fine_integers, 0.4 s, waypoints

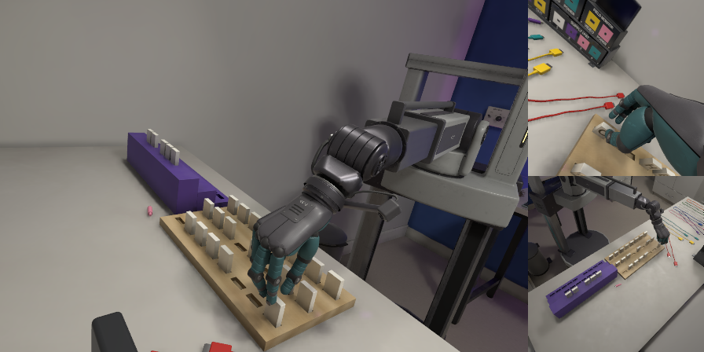R 818 -78 894, 4 -1 -100, 95 -31 4, 18, tips 15 31 122, 23 65 123, 6 64 123, -8 31 78, -18 32 70. Base. Camera 1192 92 1200, -81 -49 -33, -56 81 17
81778,-7767,89372,25150,18230,362,1841,1474,3100,12235,2346,6462,12297,611,6420,12292,-827,3138,7833,-1845,3237,7028,0,0,0

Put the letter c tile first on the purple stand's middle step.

81699,-7760,88529,25125,18240,375,1009,1474,3650,12235,2346,6062,12297,611,5970,12292,-824,3119,7759,-1820,3225,7012,-1,-3,-1
